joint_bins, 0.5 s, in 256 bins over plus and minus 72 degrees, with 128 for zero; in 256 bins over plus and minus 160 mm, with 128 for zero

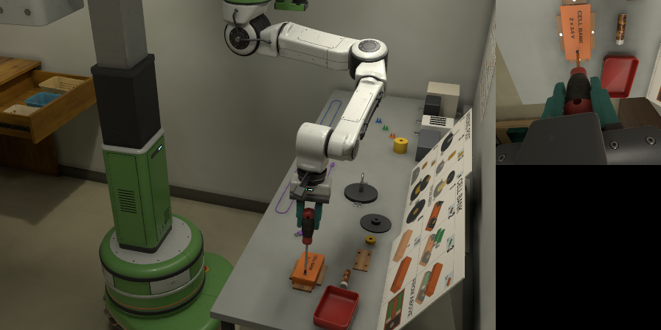R joints 10 88 106 90 -88 -71 166, 601 -416 194, -1 -4 -100, 100 5 -1, 32. Torso joints 532. Base. Camera 774 -1530 1008, -24 83 -50, 96 28 -1

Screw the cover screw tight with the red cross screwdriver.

128 128 128 128 128 128 129 59 128 128 128 128
